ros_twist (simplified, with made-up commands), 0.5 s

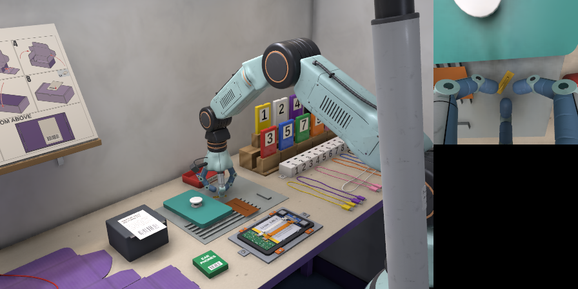R 581 -46 816, -1 0 -100, 82 -57 -1, 23, tips 0 -20 133, 17 10 132, -17 10 133. Base. Camera -254 700 1426, 69 -62 -37, -68 -73 -5

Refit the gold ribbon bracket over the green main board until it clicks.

twist: {linear: {x: -0.001, y: 0.001, z: -0.028}, angular: {x: 0.00, y: 0.00, z: 0.00}}
gripper: {position: 0.023}
thumb: {thumb_x: 0.000, thumb_y: 0.000, thumb_z: 0.000}
index: {index_x: 0.000, index_y: 0.000, index_z: 0.000}
middle: {middle_x: 0.000, middle_y: 0.000, middle_z: 0.000}
cmd_vel: {linear: {x: 0.000, y: 0.000}, angular: {z: 0.000}}
